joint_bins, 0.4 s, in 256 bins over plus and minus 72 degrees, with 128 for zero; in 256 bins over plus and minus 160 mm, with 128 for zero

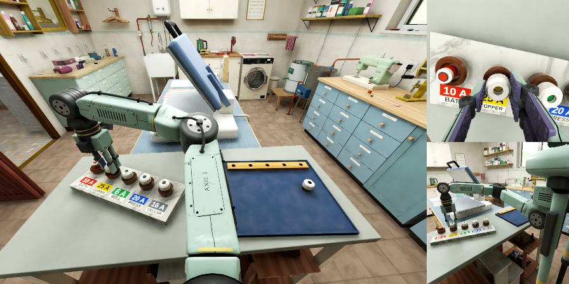R joints 0 105 -84 81 104 -98 -89, 651 382 90, 0 0 -100, -14 -99 0, 34. Torso joints 581. Base. Camera 243 -1 505, 80 -1 -60, -1 -100 0

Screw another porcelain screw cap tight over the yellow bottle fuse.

128 133 122 128 134 133 210 61 127 128 128 128
